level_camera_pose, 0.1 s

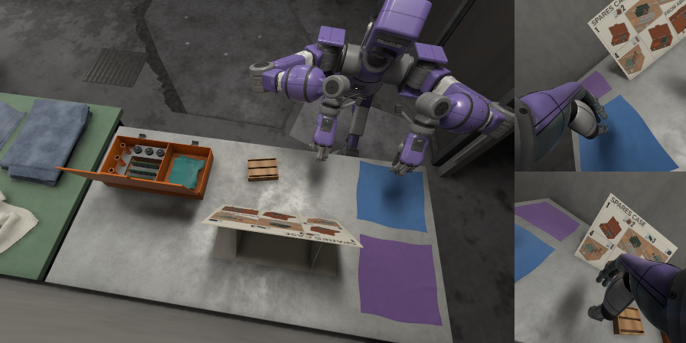R 232 802 502, 0 100 0, -26 0 -97, 49, tips 15 15 124, 24 79 125, 7 79 126, -10 40 66. L 474 802 438, 0 100 0, 26 0 97, 8, tips 15 -35 125, 24 -58 125, 6 -58 125, -10 -40 66. Base. Camera 955, 1 89 46, 100 -1 0
R558700375500600500474500403049t500500500i500500500m500500500r500500500 L619701359500600500526500597008t500500500i500500500m500500500r500500500 B500500500

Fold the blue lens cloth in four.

R558700375500600500474500403050r500499499 L618701359500600500526500597008i500500501m500499501 B492527505
